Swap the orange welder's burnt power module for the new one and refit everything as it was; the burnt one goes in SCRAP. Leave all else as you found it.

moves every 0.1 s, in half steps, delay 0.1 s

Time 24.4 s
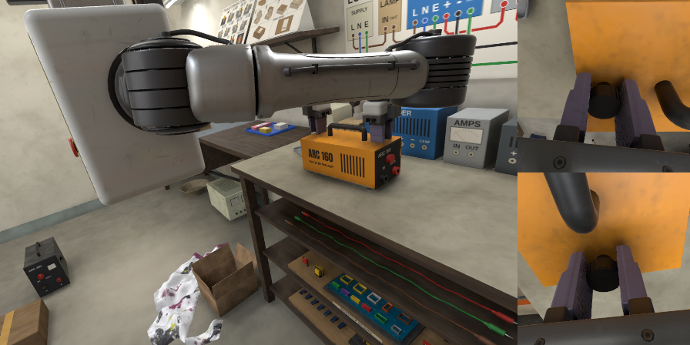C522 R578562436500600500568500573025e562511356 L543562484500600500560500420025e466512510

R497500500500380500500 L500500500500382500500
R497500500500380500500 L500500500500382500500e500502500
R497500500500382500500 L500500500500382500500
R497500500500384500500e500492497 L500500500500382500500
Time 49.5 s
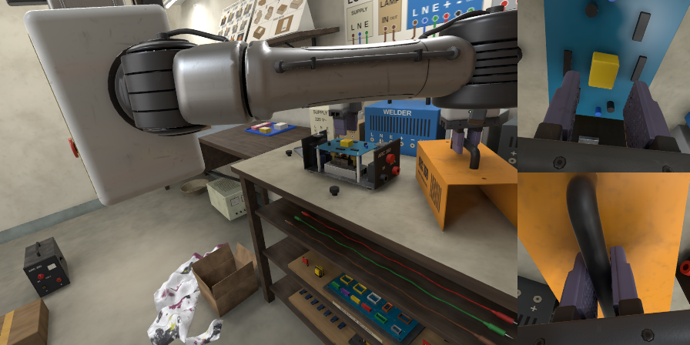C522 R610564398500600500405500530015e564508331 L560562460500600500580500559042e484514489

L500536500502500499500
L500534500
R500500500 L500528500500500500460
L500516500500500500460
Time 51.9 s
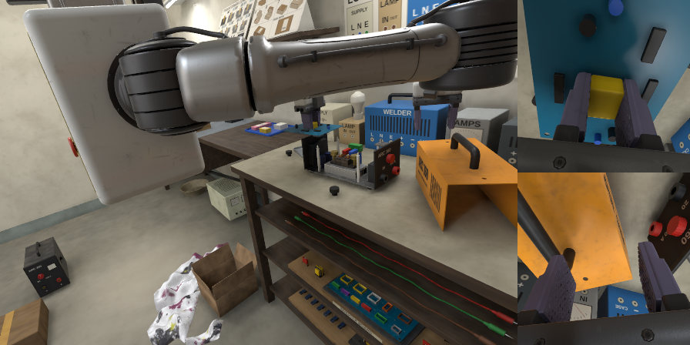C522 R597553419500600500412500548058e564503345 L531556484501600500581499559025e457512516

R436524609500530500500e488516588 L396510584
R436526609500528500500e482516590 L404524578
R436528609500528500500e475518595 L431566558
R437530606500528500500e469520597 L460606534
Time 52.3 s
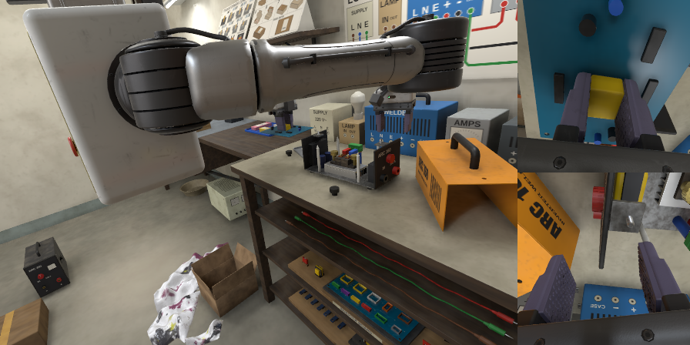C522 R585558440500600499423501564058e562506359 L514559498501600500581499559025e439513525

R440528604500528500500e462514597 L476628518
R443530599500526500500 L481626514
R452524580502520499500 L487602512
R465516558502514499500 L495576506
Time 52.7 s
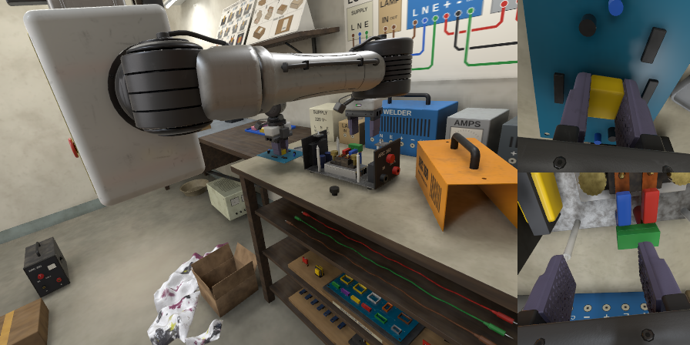C522 R572564461500600499437501578058e554509380 L508585502500600500581500559025e431523525

R486506528 L500548500
R496502508500502500500 L503528498
R502500499 L502510499
L500502500
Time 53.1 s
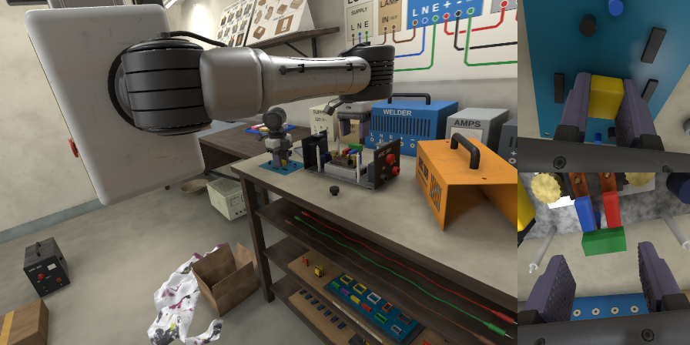C522 R569566466500600499441501581058e550511388 L508595503500600500581500559025e431529524

hold
hold
R500516500 L500502500500500500517
R500534500
R500542500501500502500
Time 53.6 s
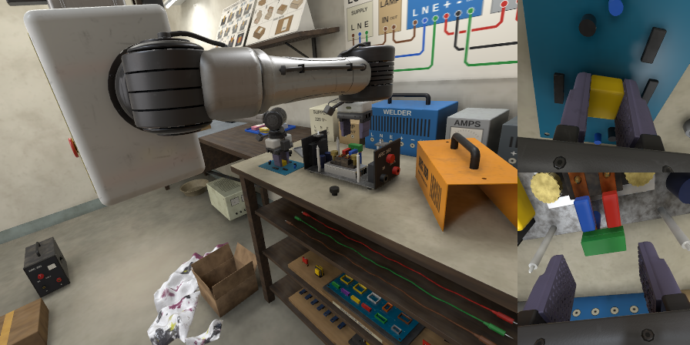C522 R569568467500600499441501581058e549513388 L508595503500600500581500559025e432529524

R500538500
R500532500
R500528500500500500460 L500500500
R500516500500500500460
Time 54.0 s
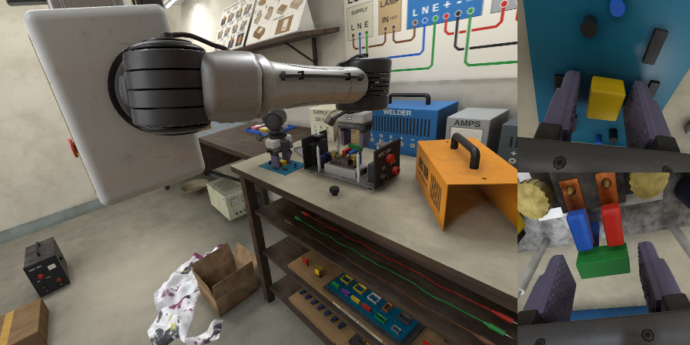C522 R569575467499600500441500581058e548517389 L508595503500600500581500559042e432529524

R500504500502500499460
R500500500502500499460
R502500499499500498460
R500500500500500500490
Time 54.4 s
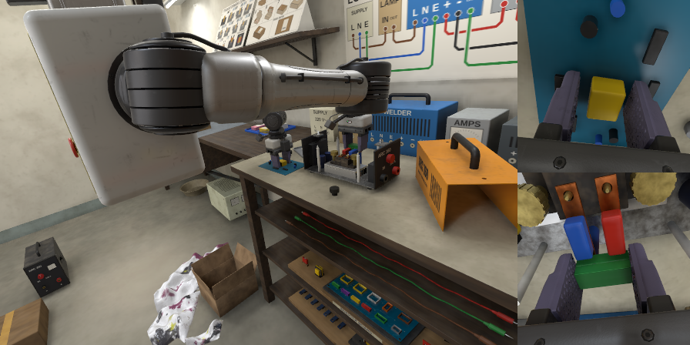C522 R569577466500600501441499581044e548518388 L508595503500600500581500559042e431529524

R500500500500500500490
R500500500499500498490
R500500500500500500500
hold
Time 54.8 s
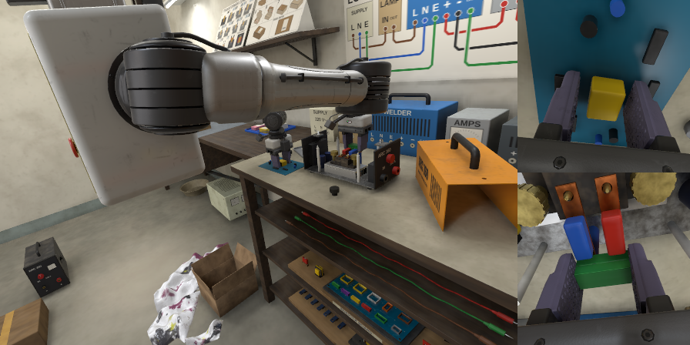C522 R569577466500600500441500581043e548518388 L508595503500600500581500559042e431529524

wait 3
R500492500
R500486500
R500478500
R501472502e503478498
R501480502
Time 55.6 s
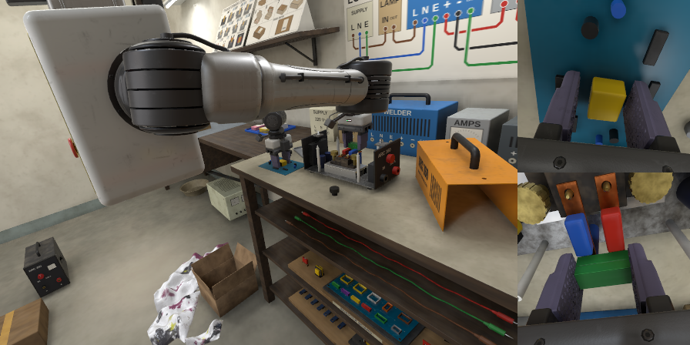C522 R569574466500600500441500581043e549516388 L508595503500600500581500559042e431529524

hold
R497502500
R499500498
L500498500
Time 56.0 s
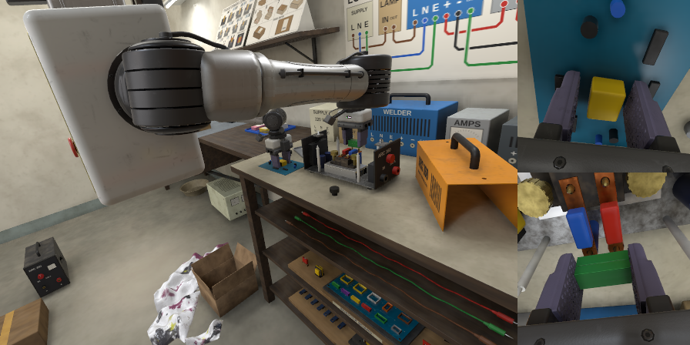C522 R569573467500600500441500581043e549515388 L508595503500600500581500559042e431529524

R500490500 L500488500
R499482496 L500478500
R495464476 L500470500e498480507
R491450450 L503462500500498500474
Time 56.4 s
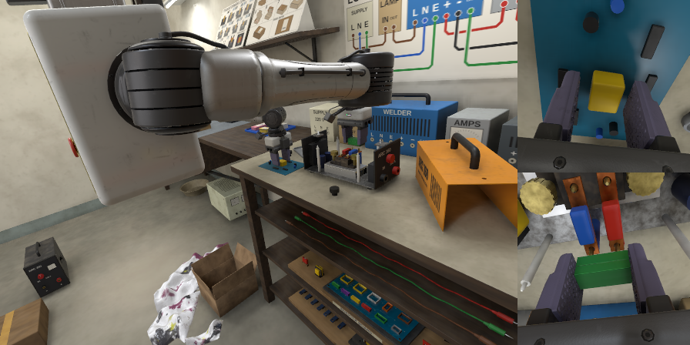C522 R569569465500600500441500581043e551513385 L508591503500600500581500559042e431527524

R483456416 L514442492500490500500
R476472389 L527424480500478500500
R470480375e544484374 L547414463500462500500
R470484375e532486375 L564414453500446500500
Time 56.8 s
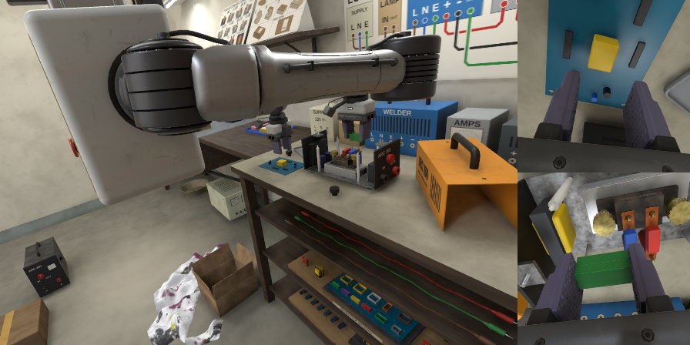C522 R565562447501600501441500581043e559510369 L512579500500600500574499568039e433523525

R471496380e521492380 L575416447500438500500
R472514384 L579422445500434500500
R475554402 L587440439500428500500
R480592423 L595460433500420500500e597484443
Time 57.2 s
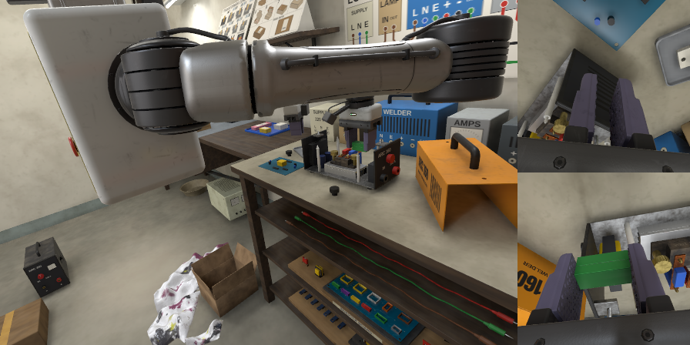C522 R558565421500600501441500581043e564510339 L530560487500600500529499596016e454517517

R485610442 L598486431500416500500e601492431
R487608452 L598504431499416498500
R492592469 L593528431499418498500
R497570485 L585544437500426500500
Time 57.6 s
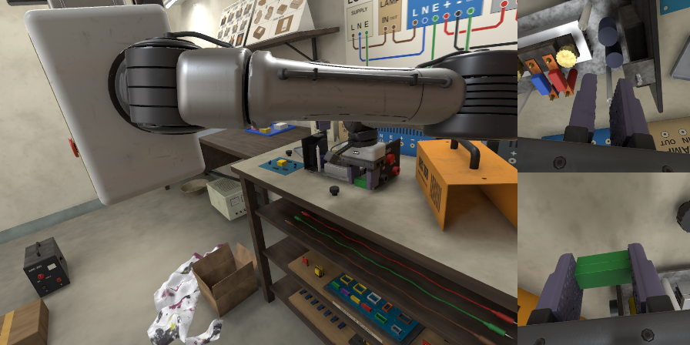C522 R556585411500600500441500581043e562518332 L548559474500600500476500597016e470516505

R499546496e496516505 L569542452502442499500
R500528500 L549530469500460497500
R501512502 L523518488500478497500
L506508498
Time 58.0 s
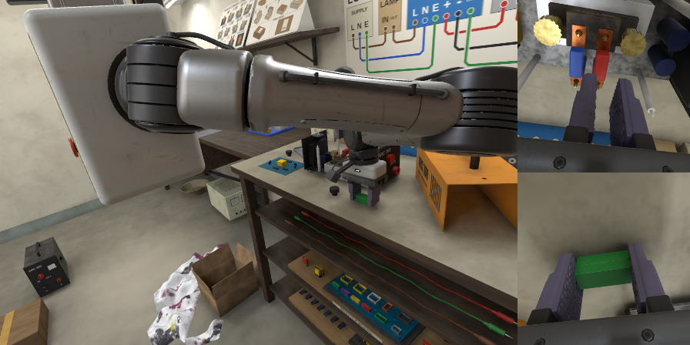C522 R556594410500600500441500581043e561523332 L561567465500600500442500581016e483520490

L500502503500500500500
hold
hold
R498502501500500500515 L499516498
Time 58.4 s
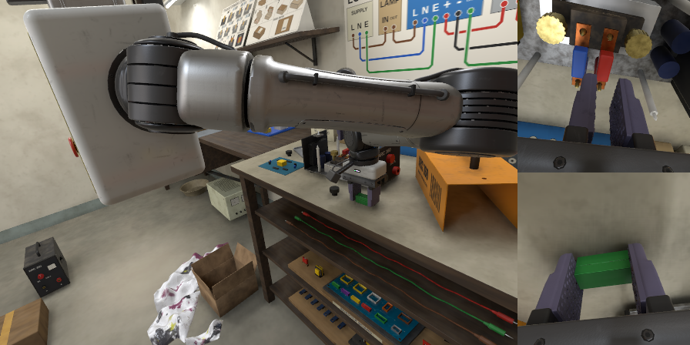C522 R556594410500600500441500581043e561523332 L562567465500600500441500580016e483520488

L499532498
L497542500
R499502498 L498540501
L500534500
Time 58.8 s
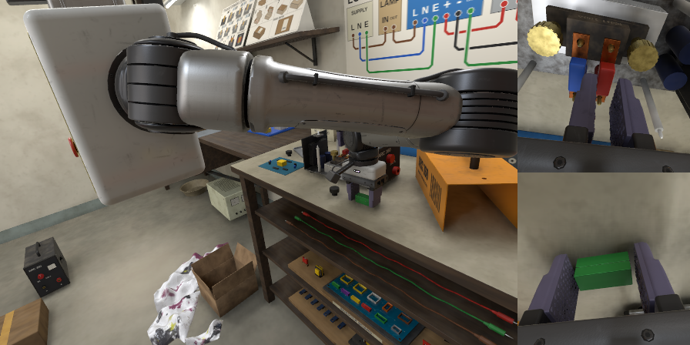C522 R556594410500600500441500581058e561523332 L561575465500600500441500581016e483524487

L502526499500500500484
L500516500
hold
hold
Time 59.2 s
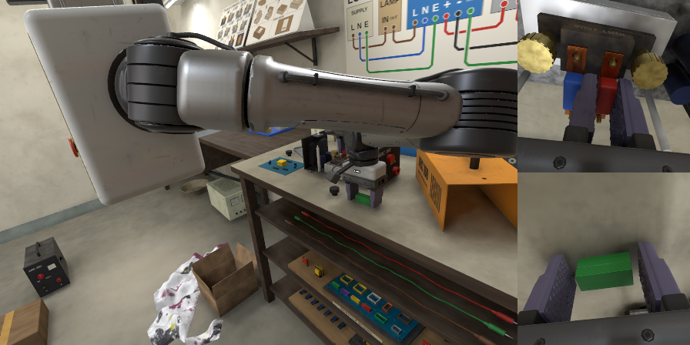C522 R556594410500600500441500581058e561523332 L561578465500600500441500581015e483526486

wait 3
L500500500
hold
hold
R500474500 L500478500e502482506
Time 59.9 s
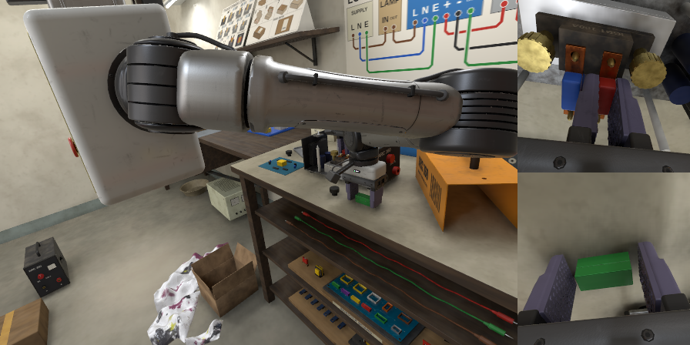C522 R556594410500600500441500581058e561523332 L561578465500600500441500581013e483526487

R500446503500500500460 L500454503
R504424512500502500460 L490434517
R505416524500500500460 L476430538
R508406544 L455434568
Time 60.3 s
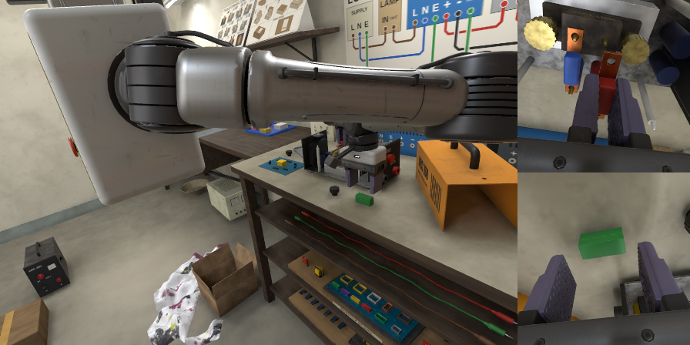C522 R556582411500600500441500581058e562519331 L560568467500600500441500581013e482521489

R510402565 L439446589
R514412579500500500468e506454572 L433464601e429482579
R515430588 L431482603e424486573
R519470600 L432510600
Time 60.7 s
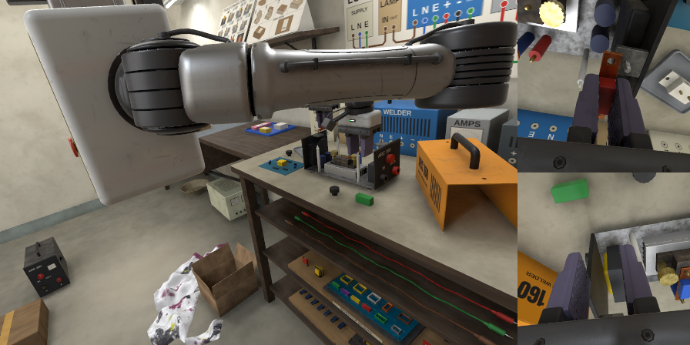C522 R559562428500600500441500581021e564508346 L546558488500600500441500581013e467516508

R523506612 L433536599
R521528616 L433552599
R519530610 L435554597
R517526587 L437554596
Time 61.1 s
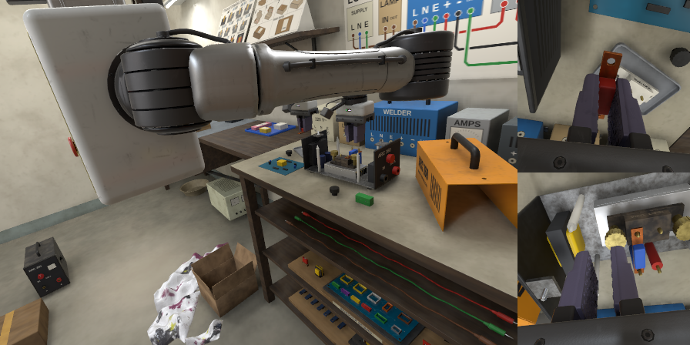C522 R563564448499600500441500581016e560509364 L533566507500600500441500581013e454519516

R513518562 L437554596e430512529
R508510531 L435554595e435506526
L435554595
R502502499 L437556593
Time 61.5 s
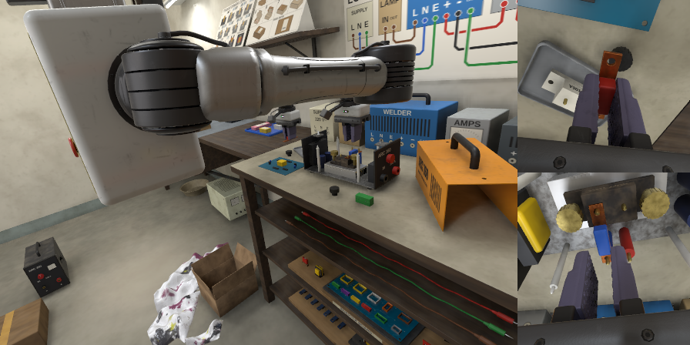C522 R565567460500600500441500581016e554512379 L520577527500600500441500581013e440522523

L443560584
L461560556
L483558525
L498544507
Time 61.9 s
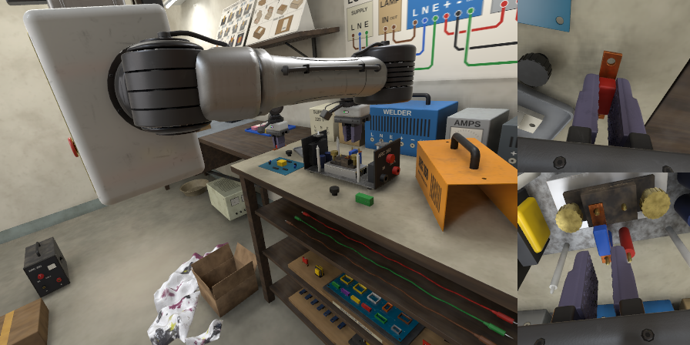C522 R565567460500600500441500581016e555512379 L509591542500600500441500581013e432528524

L500530500
hold
hold
hold
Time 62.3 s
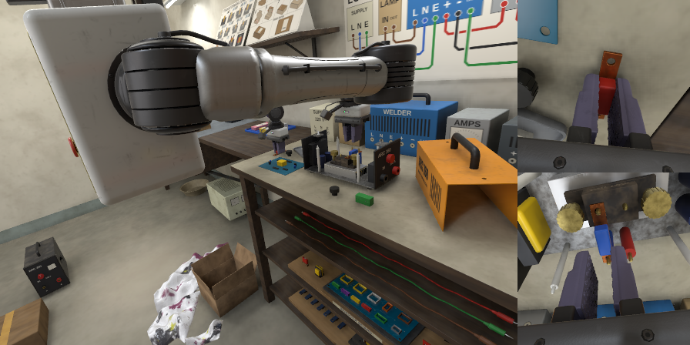C522 R565567459500600500441500581016e555512379 L509595542500600500441500581013e432529523

L502502499
hold
R500504500 L502502499500502500510
R500516500 L500502500500502500504
R500532500 L500502500500500500500
R500540500
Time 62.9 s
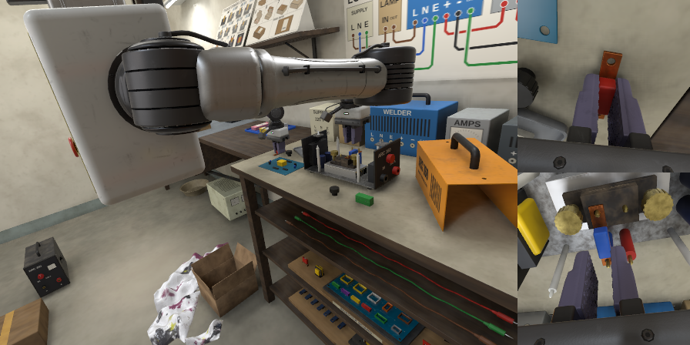C522 R565570460500600500441500581016e554514379 L509595543500600500441500581015e432529523

R500540500
R500534500
R500526500500500500484
R500514500e499500506
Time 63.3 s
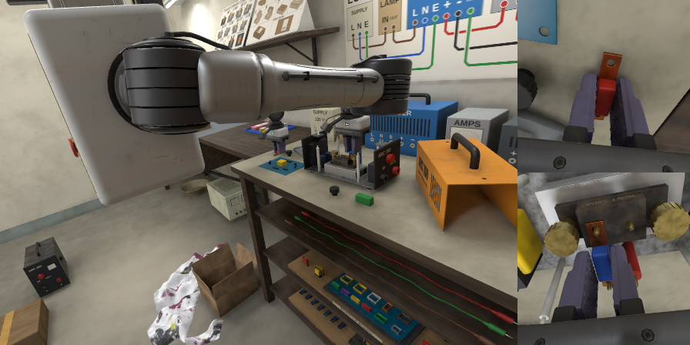C522 R565577459500600500441500581016e553517379 L509595542500600500441500581017e433530523

R500506500
hold
hold
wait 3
R500476500
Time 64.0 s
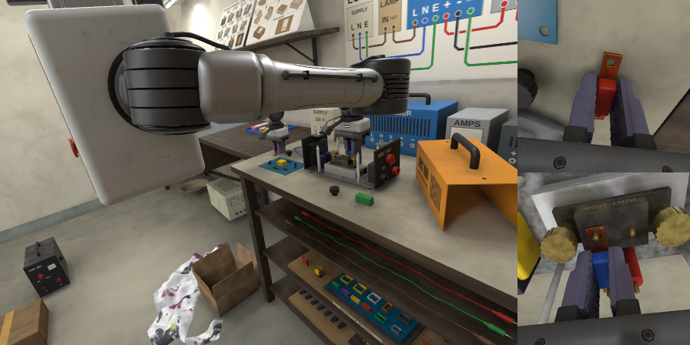C522 R565578460500600500441500581013e553518380 L509595542500600500441500581017e432530523

R502452496
R505434476500494500500
R507432448498486501500
R510440413498478501500 L500500497
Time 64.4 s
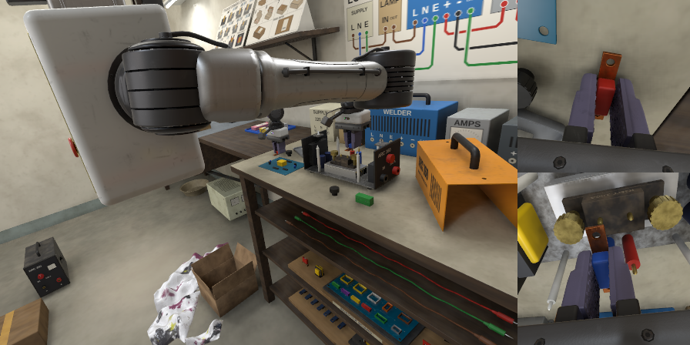C522 R565570458500600500440500580013e555513377 L509595543500600500441500581017e432530523

R516454387498472501500e538468383
R518464373500468500500e532474372
R517476371498466501500e522480375
R515498372498464501500e511496373
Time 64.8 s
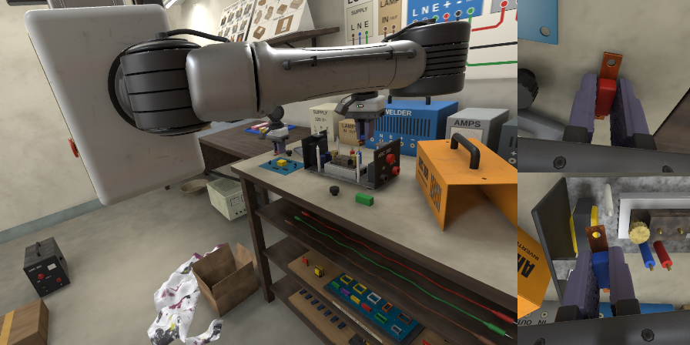C522 R569558433500600500424500564013e564506348 L509595542500600500441500581017e432529523

R515526375498466501500e502508377
R512566395498474501500e495522402
R509598421500482500500
R505614446500486500500
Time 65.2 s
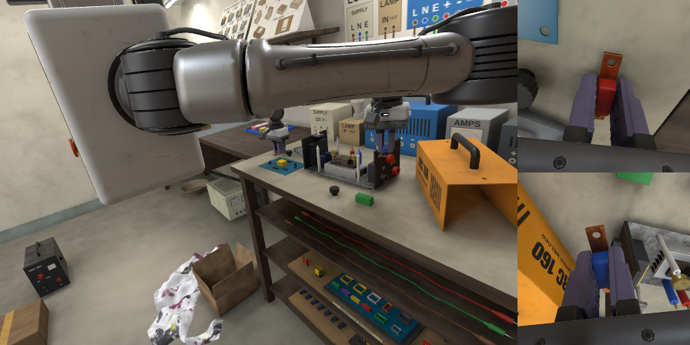C522 R572567409500600500412500547013e563511327 L509595542500600500441500581017e432530523

R503618460500490500500
R504600475500494500500
R503576488
R503548498
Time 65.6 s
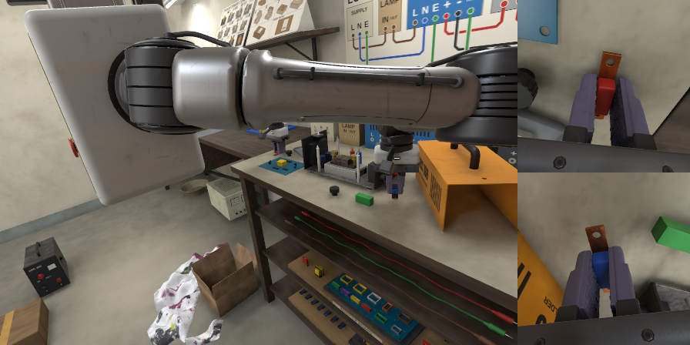C522 R573590401500600500409500541013e561520324 L509595542500600500441500581017e432530523

R501528502
R498512501
hold
hold
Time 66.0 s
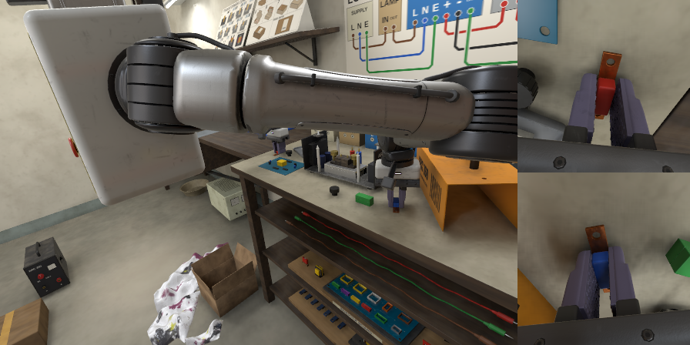C522 R573595401500600500409500541013e561522325 L509595542500600500441500581017e432530523

hold
R500502500500500500510
R500502500500500500504
R500490500e503488500
R500468500
R501436504500506500509
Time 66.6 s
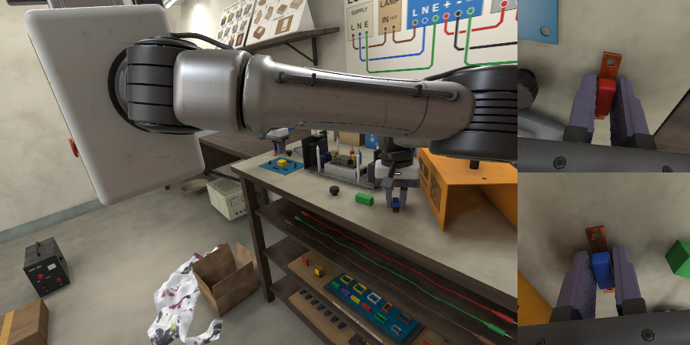C522 R572593401500600500409500541023e561520325 L509595542500600500441500581017e432530523

R499414513500516500500
R494396529500534500500
R492386546500556500500e511450529
R489398560500574500500
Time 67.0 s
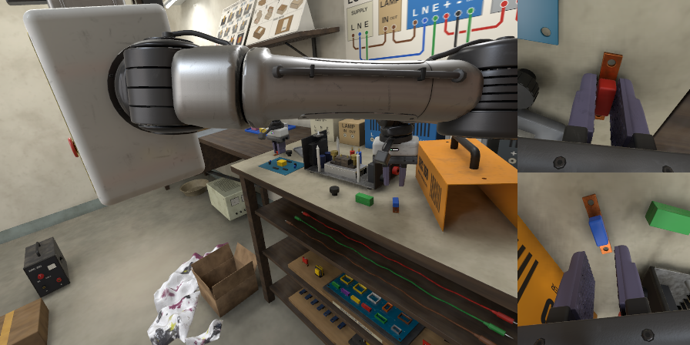C522 R572574406500600500418500557031e563512327 L509595542500600500441500581017e432530523

R487426567500582500500
R485458571500590500500
R484482576500598500500
R483498582500604500500e498502581
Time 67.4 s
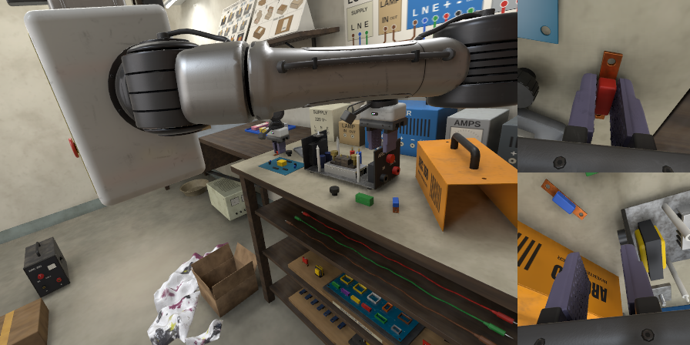C522 R570561418500600500457500591032e564508336 L509595542500600500441500581017e432530523

R484506583500606500500e493504582
R484510583500606500500e489508583
R483520582500606500500e484520579
R484522576502600499500e482518573
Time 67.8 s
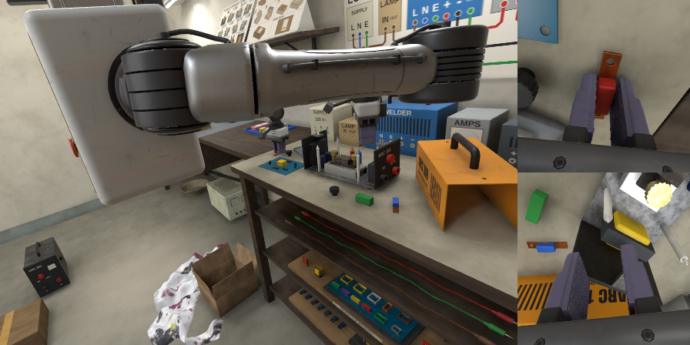C522 R566561435500600499532501595032e563510354 L509595542500600500441500581017e432530523

R487522567502586499500e481514566
R492516546502560499500
R495508521500528500500
hold
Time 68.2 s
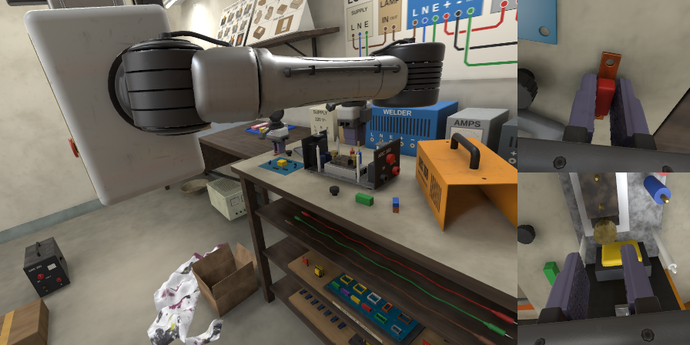C522 R563566450500600500582500557032e559513369 L509595543500600500441500581017e432530523

hold
hold
R500514500
R500530500
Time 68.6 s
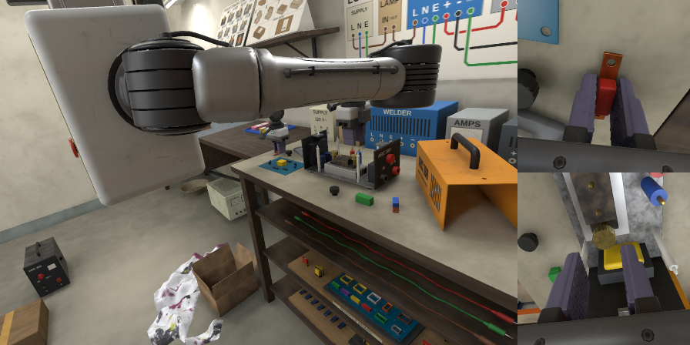C522 R563566450500600500583500556032e558514369 L509595542500600500441500581017e432530523

R499542498
R499542498
R500536500
R501526502502500499468
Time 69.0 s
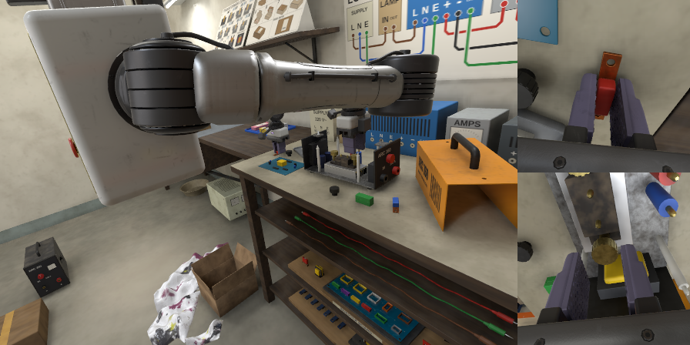C522 R563574450500600500583500556032e558518369 L509595542500600500441500581017e432530523

R500516500
hold
hold
hold
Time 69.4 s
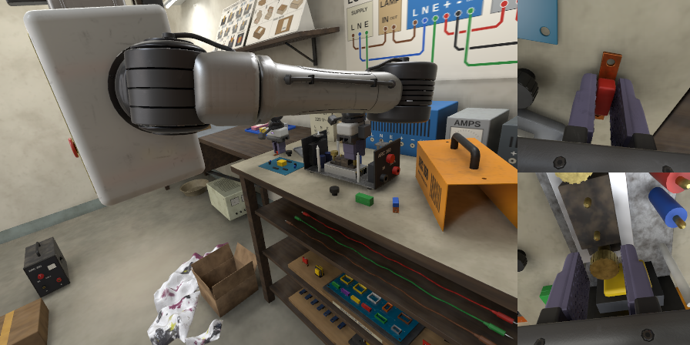C522 R563577450500600500583500556026e557519369 L509595542500600500441500581017e432530523

hold
hold
hold
R500500500500452500500 L500486500
R500500500500406500500e501490502 L500468500
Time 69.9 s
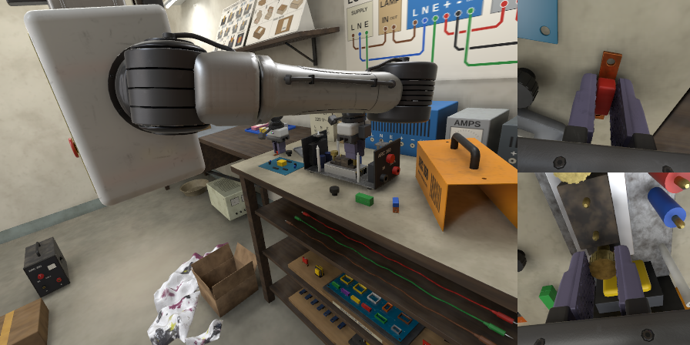C522 R563577450500600500581500559022e557519369 L509595542500600500441500581017e432529523

R500500500500384500500 L500454500
R500500500500382500500 L500448500
R500500500500382500500e501490502 L498454501
R500500500499384498500 L498462501
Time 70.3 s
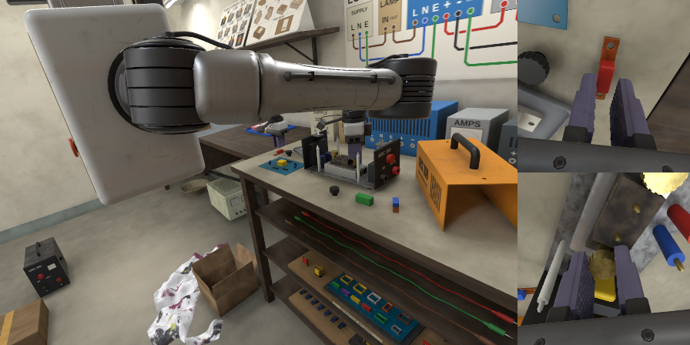C522 R563577450500600500510500599022e558517369 L509585542500600500441500581017e431525525

R500500500499384498500 L500478500
R500500500500382500500
R500500500500382500500e501490502
R500500500500382500500
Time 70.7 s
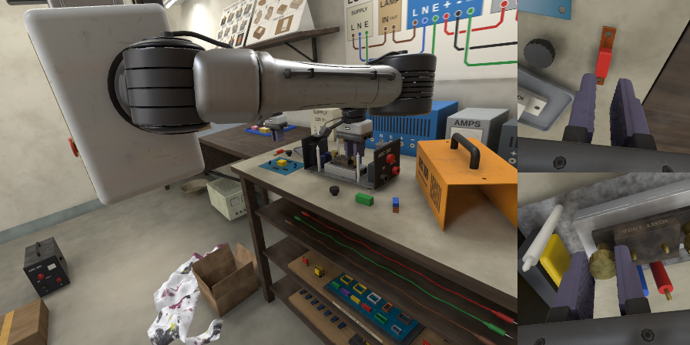C522 R563577450500600500440500580022e558517369 L509581543500600500441500581017e430524525

R500500500500382500500
R500500500500382500500e501492502
R500500500500384500500 Le501494502
R500500500500384500500
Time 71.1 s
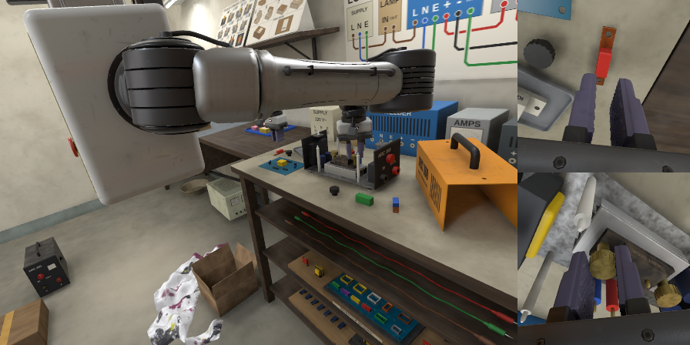C522 R563577450500600500400500496022e558514370 L509581542500600500441500581017e430524525

R500500500500382500500
R500500500500382500500
R500500500500382500500e501492504
R500500500500382500500
